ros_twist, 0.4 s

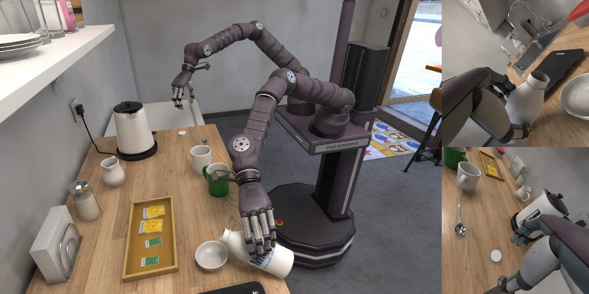R 712 -64 153, 1 0 -100, 71 71 0, 68, tips 15 0 140, 24 83 141, 7 84 141, -9 32 70, -22 32 63. L 626 743 75, -7 44 -89, -22 -88 -42, 52, tips 16 -11 140, 21 -78 141, 4 -77 140, -12 -73 136, -28 -77 121. Camera 776 1148 611, -16 -85 -51, -98 20 -3

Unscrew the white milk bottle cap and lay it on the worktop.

right_twist: {linear: {x: -0.009, y: -0.010, z: 0.013}, angular: {x: 0.00, y: 0.00, z: 0.00}}
right_gripper: {position: 0.068}
right_thumb: {thumb_x: 0.000, thumb_y: 0.000, thumb_z: 0.000}
right_index: {index_x: 0.000, index_y: 0.000, index_z: 0.000}
right_middle: {middle_x: 0.000, middle_y: 0.000, middle_z: 0.000}
right_ring: {ring_x: 0.000, ring_y: 0.000, ring_z: 0.000}
right_little: {little_x: 0.000, little_y: 0.000, little_z: 0.000}
left_twist: {linear: {x: 0.001, y: 0.000, z: -0.004}, angular: {x: 0.00, y: 0.02, z: 0.00}}
left_gripper: {position: 0.036}
left_thumb: {thumb_x: 0.000, thumb_y: 0.000, thumb_z: 0.000}
left_index: {index_x: 0.000, index_y: 0.000, index_z: 0.000}
left_middle: {middle_x: 0.000, middle_y: 0.000, middle_z: 0.000}
left_ring: {ring_x: 0.000, ring_y: 0.000, ring_z: 0.000}
left_little: {little_x: 0.000, little_y: 0.000, little_z: 0.000}
